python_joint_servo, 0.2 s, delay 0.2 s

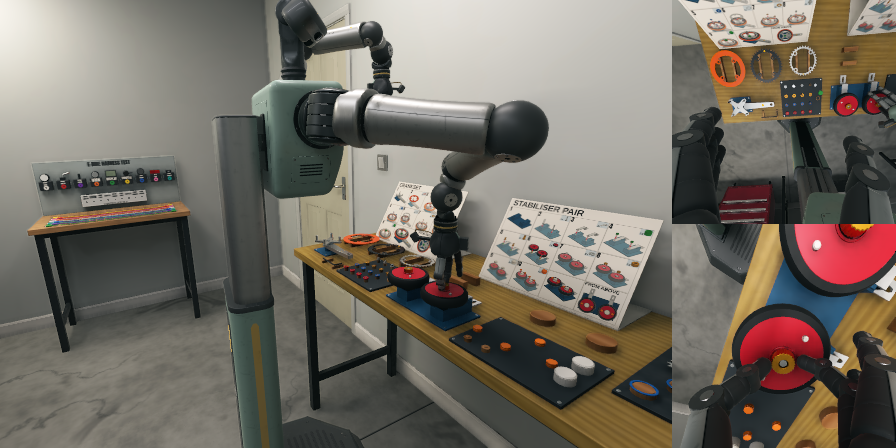R joints 82 56 -106 128 -72 -19 122, 375 -235 100, 4 3 -100, 79 61 5, 27, tips 0 -23 142, 23 80 145, 0 22 146, -23 79 145. L joints -19 147 51 110 -82 54 -120, 431 225 529, 0 0 -100, 0 -100 0, 126, tips 0 76 145, 23 -74 147, 0 -74 147, -23 -74 147. Torso joints 870. Base. Camera -208 -980 495, 34 91 -24, 93 -36 -3
right.servo_j([1.438, 0.973, -1.856, 2.242, -1.254, -0.336, 2.135])
right.gripper.move(0.027)
right.move_thumb(0.000, -0.023, 0.142)
right.move_index(0.023, 0.080, 0.145)
right.move_middle(0.000, 0.022, 0.146)
right.move_ring(-0.023, 0.079, 0.145)
left.servo_j([-0.335, 2.557, 0.890, 1.917, -1.430, 0.940, -2.100])
left.gripper.move(0.126)
left.move_thumb(0.000, 0.076, 0.145)
left.move_index(0.023, -0.074, 0.147)
left.move_middle(0.000, -0.074, 0.147)
left.move_ring(-0.023, -0.074, 0.147)
torso.move(0.870)
base.move(0.000, 0.000, 0.000)

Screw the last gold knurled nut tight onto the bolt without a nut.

right.servo_j([1.431, 0.972, -1.859, 2.239, -1.249, -0.343, 2.131])
right.gripper.move(0.032)
right.move_thumb(0.000, -0.026, 0.145)
right.move_index(0.023, 0.100, 0.131)
right.move_middle(0.000, 0.024, 0.147)
right.move_ring(-0.023, 0.101, 0.130)
left.servo_j([-0.336, 2.556, 0.890, 1.918, -1.430, 0.940, -2.099])
